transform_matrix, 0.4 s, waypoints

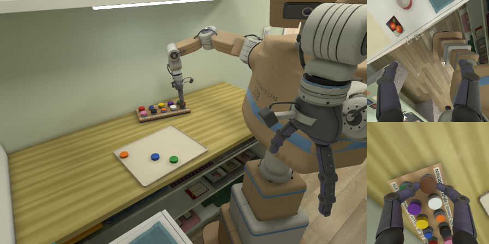R 279 -601 63, -14 4 -99, 19 98 1, 32, tips 0 -23 146, 0 25 146. L 225 341 370, 0 0 -100, 0 -100 0, 126, tips 0 75 146, 0 -74 147. Base. Camera 465 595 661, -13 -84 -52, -98 17 -3
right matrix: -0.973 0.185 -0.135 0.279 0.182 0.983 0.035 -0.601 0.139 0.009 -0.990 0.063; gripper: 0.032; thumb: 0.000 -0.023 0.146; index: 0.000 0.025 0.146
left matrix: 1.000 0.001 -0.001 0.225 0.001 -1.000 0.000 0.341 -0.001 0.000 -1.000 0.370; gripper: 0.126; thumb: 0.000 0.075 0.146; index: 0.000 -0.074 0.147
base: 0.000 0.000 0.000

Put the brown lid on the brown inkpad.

right matrix: -0.973 0.185 -0.138 0.280 0.183 0.983 0.028 -0.602 0.141 0.002 -0.990 0.060; gripper: 0.017; thumb: 0.000 -0.010 0.141; index: 0.000 0.005 0.140
left matrix: 1.000 0.001 -0.002 0.224 0.001 -1.000 0.000 0.341 -0.002 0.000 -1.000 0.370
